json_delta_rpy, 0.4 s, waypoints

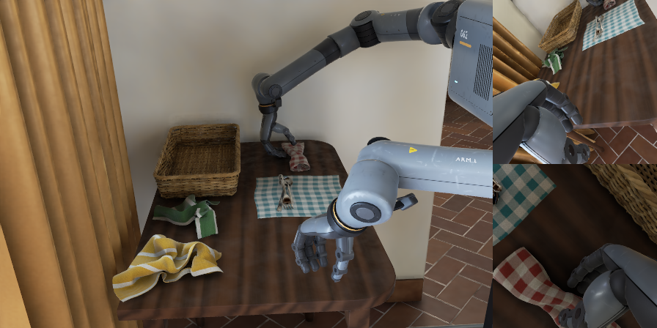R 495 -451 42, -71 -7 -70, 69 7 -72, 33, tips 17 22 124, 26 70 125, 6 74 125, -15 71 121. L 503 332 123, 0 0 -100, -50 87 0, 28, tips 17 -24 123, 25 -69 125, 6 -68 124, -15 -69 121. Base. Camera 647 1064 648, -1 -92 -40, -100 3 -4

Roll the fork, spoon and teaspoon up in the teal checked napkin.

{"right": {"position": {"x": 3.6, "y": -0.5, "z": 5.2}, "rotation": {"roll": 0.1, "pitch": -3.0, "yaw": 0.0}, "grip": 0.33, "thumb": {"thumb_x": 0.1, "thumb_y": 0.1, "thumb_z": 0.0}, "index": {"index_x": 0.2, "index_y": 0.4, "index_z": -0.2}, "middle": {"middle_x": 0.0, "middle_y": -2.9, "middle_z": -0.4}, "ring": {"ring_x": -0.1, "ring_y": 0.7, "ring_z": 0.3}}, "left": {"position": {"x": 0.0, "y": 0.1, "z": 0.0}, "thumb": {"thumb_x": -0.1, "thumb_y": -0.1, "thumb_z": 0.0}, "index": {"index_x": -0.3, "index_y": 0.0, "index_z": 0.0}, "middle": {"middle_x": 0.0, "middle_y": -0.1, "middle_z": 0.0}, "ring": {"ring_x": -0.3, "ring_y": -0.2, "ring_z": 0.3}}}
